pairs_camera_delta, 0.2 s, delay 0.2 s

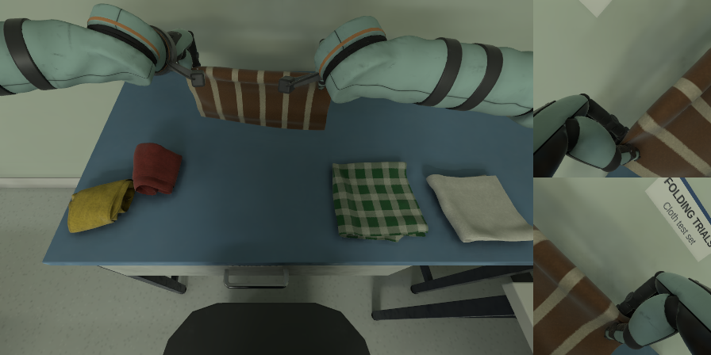R 105 -190 470, 4 20 98, 10 -97 20, 0, tips 11 28 105, 18 40 105, 4 41 106. L -143 -213 485, 4 20 98, -10 98 -20, 0, tips 13 -29 105, 18 -41 105, 2 -40 105. Base. Head 0 48. Camera 1298, 0 -52 -86

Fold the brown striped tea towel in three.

R: position x=-6 y=-12 z=-3 rotation rx=+2.5 ry=-3.1 rz=-5.1 thumb thumb_x=+5 thumb_y=+32 thumb_z=-15 index index_x=-3 index_y=-20 index_z=-11 middle middle_x=+0 middle_y=-11 middle_z=-7 | L: position x=-8 y=+9 z=-16 rotation rx=+2.8 ry=-3.1 rz=-5.2 thumb thumb_x=+4 thumb_y=-32 thumb_z=-15 index index_x=-3 index_y=+20 index_z=-11 middle middle_x=+3 middle_y=+9 middle_z=-5 | base forward=+0 left=+0 turn_left=+0.0 | head pan=+0.0 tilt=-0.1
